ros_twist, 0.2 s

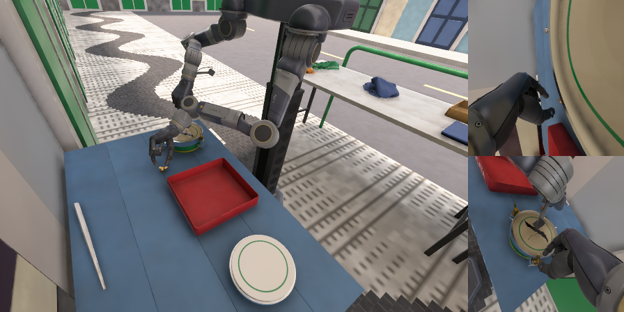R 370 -114 103, 0 0 -100, 80 60 0, 6, tips 15 31 124, 15 62 125, 7 43 74, -10 40 66, -22 39 60. L 566 99 46, 33 66 -68, -89 46 0, 13, tips 15 -27 124, 15 -67 126, 6 -43 74, -10 -40 66, -21 -39 60. Base. Camera 690 717 577, -46 -62 -64, -84 54 7

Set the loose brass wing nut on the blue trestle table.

right_twist: {linear: {x: 0.000, y: 0.002, z: 0.000}, angular: {x: 0.00, y: 0.00, z: 0.00}}
right_gripper: {position: 0.006}
right_thumb: {thumb_x: 0.000, thumb_y: 0.000, thumb_z: 0.000}
right_index: {index_x: 0.000, index_y: 0.000, index_z: 0.000}
right_middle: {middle_x: 0.000, middle_y: 0.000, middle_z: 0.000}
right_ring: {ring_x: 0.000, ring_y: 0.000, ring_z: 0.000}
right_little: {little_x: 0.000, little_y: 0.000, little_z: 0.000}
left_twist: {linear: {x: -0.002, y: 0.001, z: -0.019}, angular: {x: 0.00, y: 0.00, z: 0.02}}
left_gripper: {position: 0.013}
left_thumb: {thumb_x: 0.000, thumb_y: 0.000, thumb_z: 0.000}
left_index: {index_x: 0.000, index_y: 0.000, index_z: 0.000}
left_middle: {middle_x: 0.000, middle_y: 0.000, middle_z: 0.000}
left_ring: {ring_x: 0.000, ring_y: 0.000, ring_z: 0.000}
left_little: {little_x: 0.000, little_y: 0.000, little_z: 0.000}
cmd_vel: {linear: {x: 0.000, y: 0.000}, angular: {z: 0.00}}
